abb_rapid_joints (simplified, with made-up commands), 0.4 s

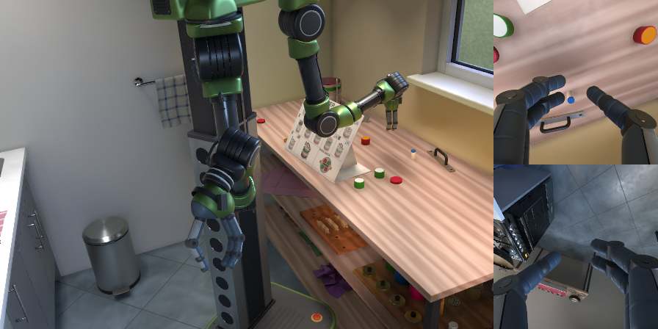R joints 47 9 133 -38 -89 -128, 351 -623 1178, 28 -42 -87, 36 88 -31, 36, tips 0 -27 145, 12 26 147, -12 26 147. L joints 59 5 103 -40 -81 -122, 243 659 952, -5 13 -99, -50 86 14, 25, tips 0 22 146, 12 -20 147, -12 -20 146. Torso joints 724. Base. Camera 868 -1158 1762, -55 70 -45, 81 57 -9
T_ROB_R: MoveAbsJ [46.8,9.4,133.2,-38.2,-89.1,-128.5], v10, fine, tool0;
T_ROB_R: g_MoveTo 35.9;
T_ROB_R: Set_thumb [0.0,-27.0,145.5];
T_ROB_R: Set_index [11.5,26.1,146.9];
T_ROB_R: Set_middle [-11.5,26.1,146.9];
T_ROB_L: MoveAbsJ [59.4,4.6,103.0,-40.3,-80.8,-122.0], v10, fine, tool0;
T_ROB_L: g_MoveTo 25.3;
T_ROB_L: Set_thumb [0.0,22.0,145.5];
T_ROB_L: Set_index [11.5,-20.4,146.6];
T_ROB_L: Set_middle [-11.5,-20.3,146.1];
Set_torso [724.1];
Set_base [0.0,0.0,0.0];

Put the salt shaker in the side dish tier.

T_ROB_R: MoveAbsJ [46.6,9.5,133.0,-38.4,-89.0,-128.3], v10, fine, tool0;
T_ROB_R: g_MoveTo 36.0;
T_ROB_R: Set_thumb [0.0,-27.2,145.9];
T_ROB_R: Set_index [11.5,26.0,147.0];
T_ROB_R: Set_middle [-11.5,26.0,147.0];
T_ROB_L: MoveAbsJ [59.2,5.8,100.7,-39.7,-79.7,-121.9], v30, fine, tool0;
T_ROB_L: g_MoveTo 25.6;
T_ROB_L: Set_thumb [0.0,22.1,145.5];
T_ROB_L: Set_middle [-11.5,-20.4,146.0];
Set_base [1.7,-1.7,0.0];
